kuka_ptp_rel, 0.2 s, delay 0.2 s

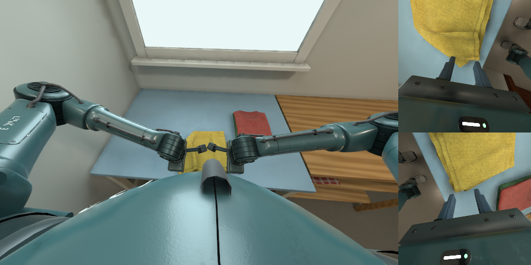R joints 75 34 -108 125 46 -78 10, 358 -95 115, 30 1 -95, 95 1 30, 45. L joints 79 33 -114 126 47 -77 15, 347 99 114, 30 1 -95, -95 0 -30, 43. Torso joints 494. Base. Head 5 52. Camera 104 7 615, 61 5 -79, 9 -100 0

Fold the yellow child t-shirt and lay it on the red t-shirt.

R: PTP_REL {A1 -3.24, A2 -0.69, A3 -3.50, A4 1.25, A5 -11.05, A6 -3.29, A7 4.55}
R: GRIP(45.0)
L: PTP_REL {A1 -3.51, A2 -1.30, A3 -3.76, A4 1.14, A5 -10.86, A6 -4.49, A7 4.95}
L: GRIP(49.0)
